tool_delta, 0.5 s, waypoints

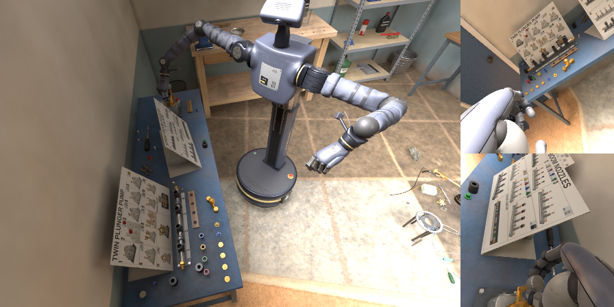R -447 896 1234, 0 100 0, -18 0 -98, 18, tips 15 31 124, 23 63 125, 7 65 125, -10 43 56, -22 41 51. L 317 706 496, 0 100 0, 95 0 32, 23, tips 17 -21 106, 16 -73 108, 6 -44 74, -10 -40 66, -21 -39 60. Base. Camera 1860, -3 77 63, 100 4 0

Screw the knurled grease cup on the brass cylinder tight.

R499500500500500500509t500495500i500505500m500505500r500499500l500500500 L500500500500500500501t500500500i500500500m500500500r500500500l500500500 B500500500
